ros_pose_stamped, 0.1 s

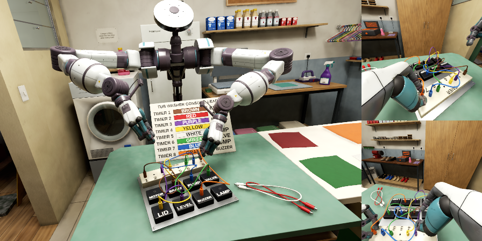R 722 -184 211, 0 50 -87, 100 -1 0, 14, tips 21 34 153, 23 82 155, 8 55 93. L 676 26 78, -4 -52 -85, -100 1 5, 0, tips 22 -43 152, 24 -70 154, 9 -56 79. Base. Camera 1442 -127 536, -93 8 -35, 11 99 -7
right_pose: {position: {x: 0.7217, y: -0.1840, z: 0.2108}, orientation: {x: -0.688, y: -0.678, z: -0.182, w: 0.183}}
right_gripper: {position: 0.0144}
right_thumb: {thumb_x: 0.0211, thumb_y: 0.0337, thumb_z: 0.1527}
right_index: {index_x: 0.0229, index_y: 0.0824, index_z: 0.1550}
right_middle: {middle_x: 0.0084, middle_y: 0.0546, middle_z: 0.0930}
left_pose: {position: {x: 0.6756, y: 0.0255, z: 0.0784}, orientation: {x: 0.682, y: -0.678, z: 0.175, w: 0.209}}
left_gripper: {position: 0.0000}
left_thumb: {thumb_x: 0.0219, thumb_y: -0.0434, thumb_z: 0.1524}
left_index: {index_x: 0.0244, index_y: -0.0699, index_z: 0.1543}
left_middle: {middle_x: 0.0090, middle_y: -0.0562, middle_z: 0.0788}
base: {forward: 0.0000, left: 0.0000, turn_left: 0.000}

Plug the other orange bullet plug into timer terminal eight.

right_pose: {position: {x: 0.7214, y: -0.1838, z: 0.2107}, orientation: {x: -0.688, y: -0.678, z: -0.182, w: 0.183}}
right_gripper: {position: 0.0145}
right_thumb: {thumb_x: 0.0213, thumb_y: 0.0328, thumb_z: 0.1530}
right_index: {index_x: 0.0229, index_y: 0.0822, index_z: 0.1550}
right_middle: {middle_x: 0.0083, middle_y: 0.0547, middle_z: 0.0932}
left_pose: {position: {x: 0.6755, y: 0.0256, z: 0.0713}, orientation: {x: 0.683, y: -0.678, z: 0.174, w: 0.210}}
left_thumb: {thumb_x: 0.0246, thumb_y: -0.0615, thumb_z: 0.1463}
left_index: {index_x: 0.0275, index_y: -0.0519, index_z: 0.1470}
left_middle: {middle_x: 0.0089, middle_y: -0.0563, middle_z: 0.0789}
base: {forward: 0.0000, left: -0.0001, turn_left: 0.000}
